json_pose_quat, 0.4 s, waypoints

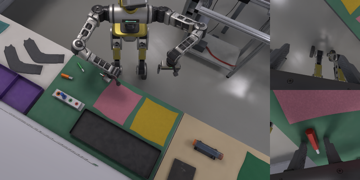R 404 -189 16, -28 -41 -87, 83 -56 0, 38. L 453 244 195, 0 0 -100, 0 -100 0, 110. Base. Camera 1050 -33 1382, -37 4 -93, 2 100 4
{"right": {"position": [0.404, -0.189, 0.016], "rotation": [0.122, 0.854, 0.452, -0.226], "gripper": 0.038}, "left": {"position": [0.453, 0.244, 0.195], "rotation": [0.000, 1.000, 0.001, 0.000], "gripper": 0.110}, "base": [0.000, 0.000, 0.000]}

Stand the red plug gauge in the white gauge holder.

{"right": {"rotation": [0.121, 0.854, 0.453, -0.227], "gripper": 0.000}}
